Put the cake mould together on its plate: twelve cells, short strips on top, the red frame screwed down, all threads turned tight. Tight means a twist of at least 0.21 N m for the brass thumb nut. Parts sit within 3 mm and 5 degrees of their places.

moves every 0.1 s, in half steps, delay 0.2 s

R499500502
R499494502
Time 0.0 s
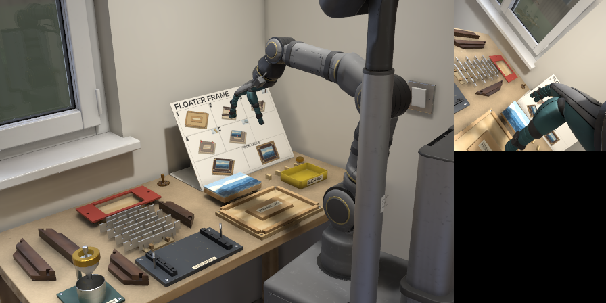C521 R509612594500600500424500566080t513490603i518589604m503590605e576579517

R499482502e500482500
R499470502e500470500
R499464502e500460500
R501474503
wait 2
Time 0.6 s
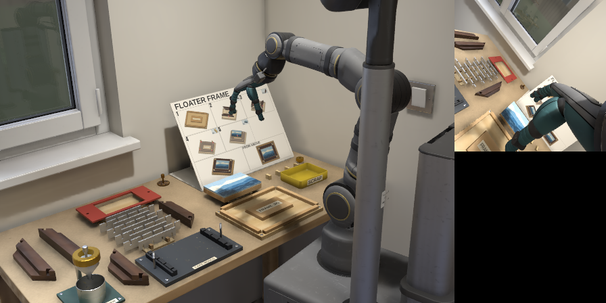C521 R509609594500600500424500566080t513490603i518589604m503590605e576576517

R499498502
hold
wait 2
B507497492
B519492475
B533486457
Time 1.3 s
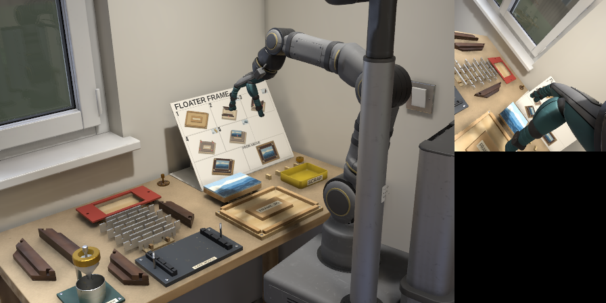C521 R509607594500600500424500566080t513490603i518589604m503590605e576574517

B540483448
B539483450
B529487463
B514494482
hold
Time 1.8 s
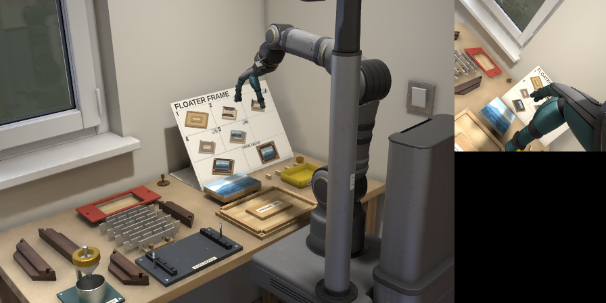C521 R512607617500600500434500575080t513490603i518589604m503590605e569574532

hold
hold
hold
hold
hold
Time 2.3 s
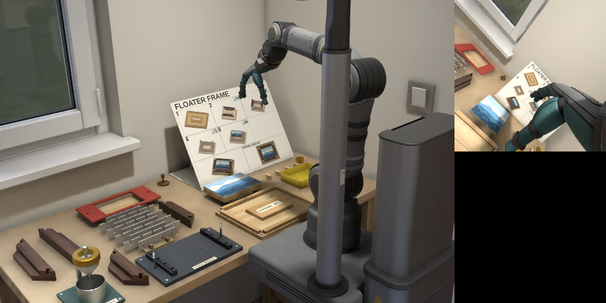C521 R514607622500600500436500577080t513490603i518589604m503590605e568574535

R493504504495500496500t500503501i500497501m500497500
R483508508490500491500t500509501i500491501m500491500
R464516515480500484500t500512501i500489501m500488500
R443526523470500475500t500512500i500488500m500488500
R412540531461500468500t500511500i500490500m500488500
